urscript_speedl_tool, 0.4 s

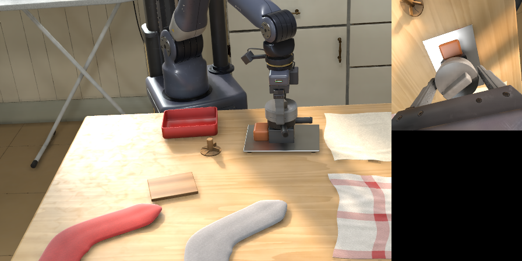R 147 753 1486, 0 100 0, 16 0 99, 91. Camera 840, -4 47 88, 100 9 0

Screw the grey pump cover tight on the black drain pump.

speedl(in_tool([-0.001, -0.001, -0.001, -0.01, 0.00, -2.08]), a=5)
rq_move(44)
